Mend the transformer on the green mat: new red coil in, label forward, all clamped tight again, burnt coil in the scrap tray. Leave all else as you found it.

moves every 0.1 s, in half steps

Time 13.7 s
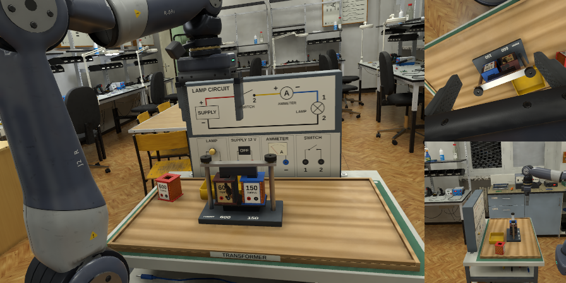C516 R498533414500600500407500536110e446481348

R500500500500500500460
R500484500500510500460
R500458500500524500460
R498430507500546500460
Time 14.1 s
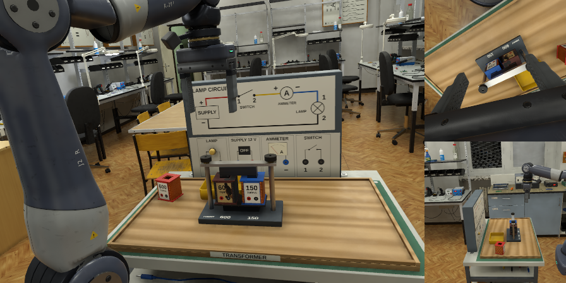C516 R498527414500600500412500548083e446481348

R495410515500566500460
R494406528500578500467
R494436528500560500500
R497476517501528501500
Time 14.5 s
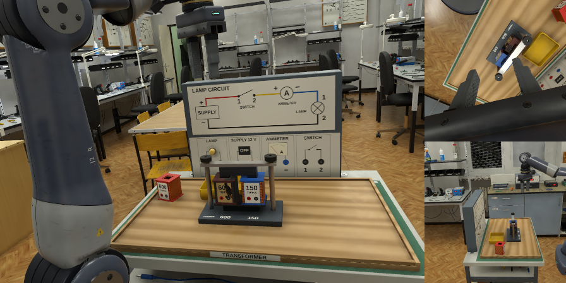C516 R496511420500600500443500582047e450482354

hold
hold
hold
R500502503500504500500
R497516517500524500500
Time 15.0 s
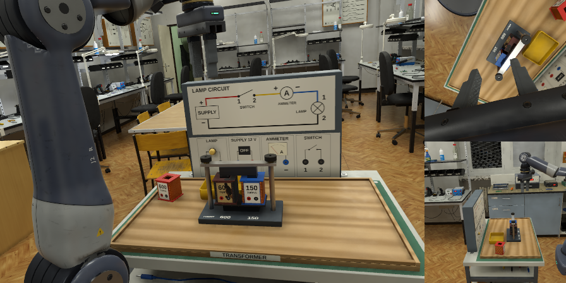C516 R496511420500600501445499583046e451482355

R494536531500546500500
R490552542500572500500
R489560549500594500500
R489562549500602500500
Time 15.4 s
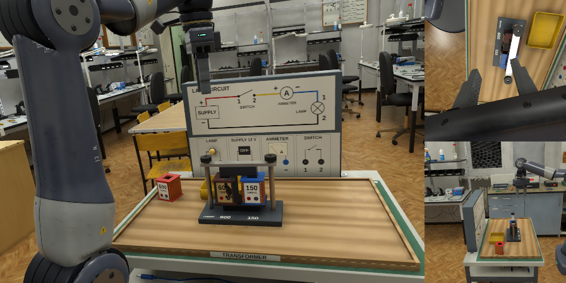C516 R494522429500600501492499600046e452482358

R489560544501606499500
R491560539501606499500
R492560535503604500500
R494564531503604500500
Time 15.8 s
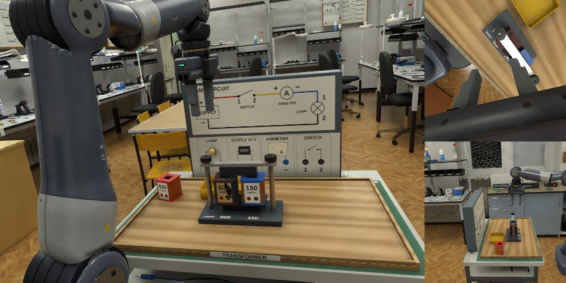C516 R492535438501600501565499576046e453483362

R494568528501606501500
R494574522501604501500
R495576518501600499500
R497566511501580499500
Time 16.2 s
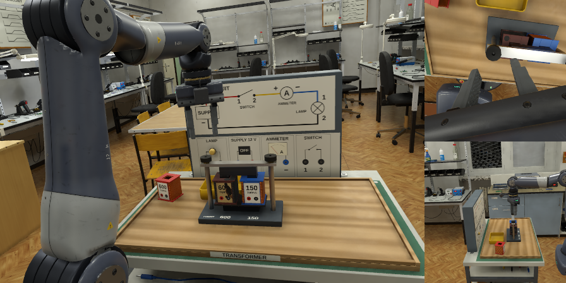C516 R491551443501600501600499509046e454484367

R498552504500556500500
R501526499501528501500
R501508499
hold
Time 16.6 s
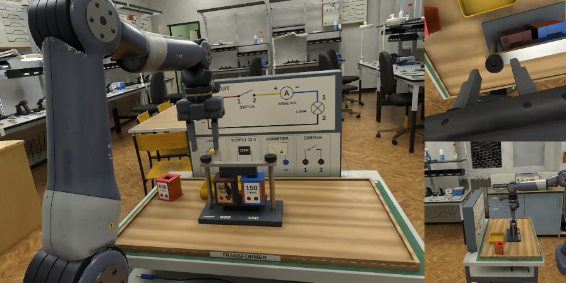C516 R491558444500600501598500482046e455484368

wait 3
R500498497
hold
R500498497
hold
hold
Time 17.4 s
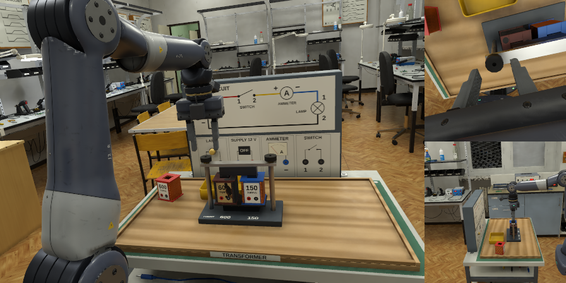C516 R491558444500600501599500483046e455484368

R499518499500500500494
R499538499
R499538499
R500526497
